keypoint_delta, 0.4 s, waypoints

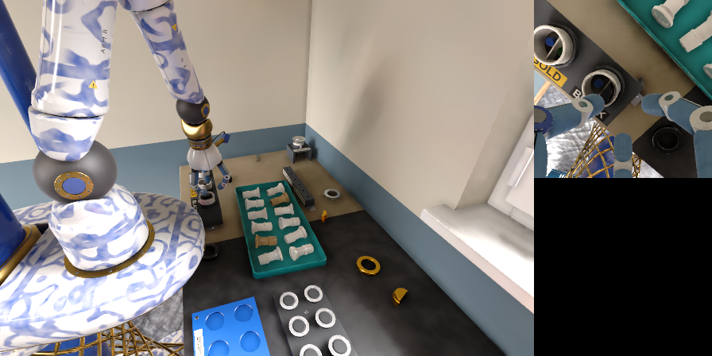R -177 426 654, -2 98 21, 44 19 -88, 39, tips 0 -28 147, 24 14 146, -24 14 147. Base. Camera 1354, -1 53 85, 100 3 0

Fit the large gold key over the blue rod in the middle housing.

R583491456470508467530497511t500500500i500500500m500500500 B500500500
